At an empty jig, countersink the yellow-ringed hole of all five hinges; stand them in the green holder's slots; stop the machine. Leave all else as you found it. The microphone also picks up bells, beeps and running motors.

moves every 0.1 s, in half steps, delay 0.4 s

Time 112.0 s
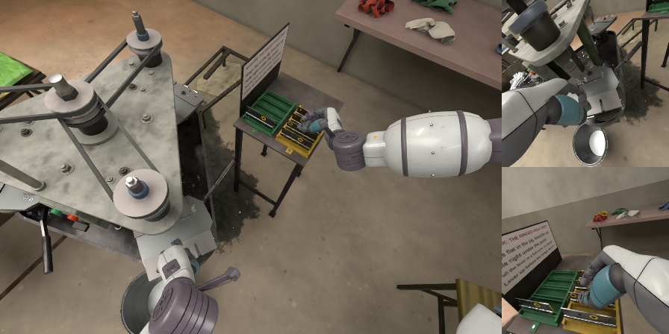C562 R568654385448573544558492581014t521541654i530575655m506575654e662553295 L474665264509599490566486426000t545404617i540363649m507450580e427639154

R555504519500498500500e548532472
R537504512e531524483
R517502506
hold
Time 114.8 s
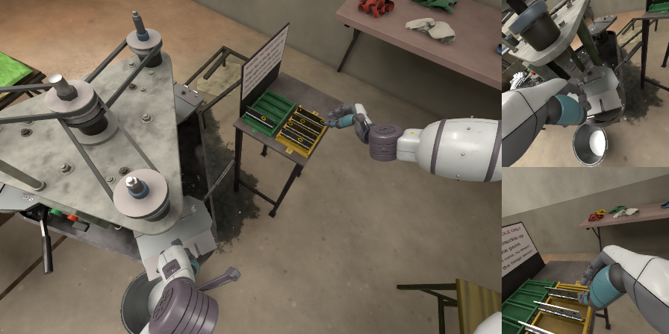C562 R590660394446573542556493583014t521541654i530575655m506575654e678564286 L474665264509599490566486426000t545404617i540363649m507450580e427639154

hold
hold
hold
R500500500500498500500
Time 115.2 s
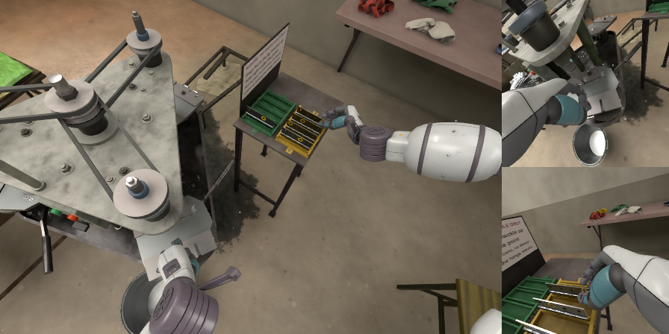C562 R587665396447573542556493583014t521541654i530575655m506575654e679573290 L474665264509599490566486426000t545404617i540363649m507450580e427639154

hold
hold
hold
hold
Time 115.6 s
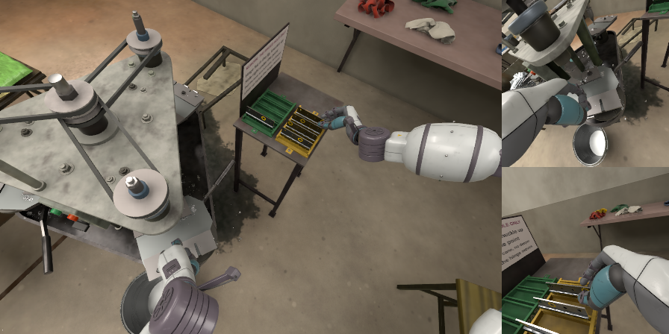C562 R587665396446573542555493583014t521541654i530575655m506575654e679573290 L474665264509599490566486426000t545404617i540363649m507450580e427639154

hold
hold
Rt500503500i500498500m500498500
Rt500507500i500495500m500495500
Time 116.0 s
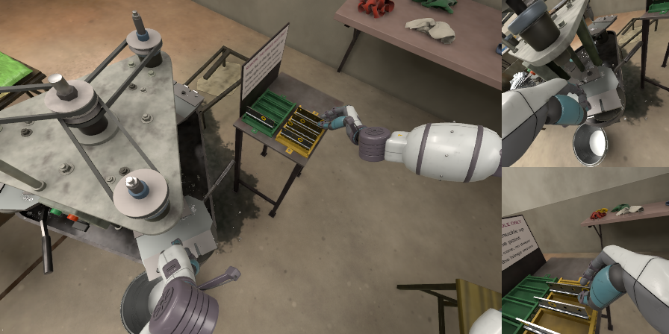C562 R587665396446573542555493583014t521541654i530575655m506575654e679573289 L474665264509599490566486426000t545404617i540363649m507450580e427639154

Ri500495500
Rt500506500i500494500m500495500
Rt500506500i500494500m500495500
Ri500494500m500495500
